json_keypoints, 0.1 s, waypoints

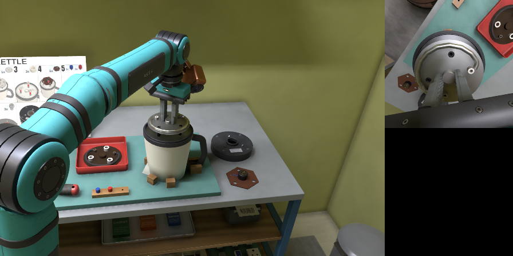R 387 -514 222, 0 0 -100, 86 50 0, 23. Base. Camera -412 10 811, 67 -51 -54, -57 -82 7
{"arm": {"points": [387.2, -513.3, 342.1, 368.7, -524.3, 222.1, 405.7, -502.8, 222.0]}, "base": [0.0, 0.0, 0.000]}

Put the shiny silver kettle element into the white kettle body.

{"arm": {"points": [386.9, -512.5, 316.7, 378.5, -518.1, 196.7, 395.7, -507.9, 196.7]}, "base": [0.0, -0.1, 0.000]}
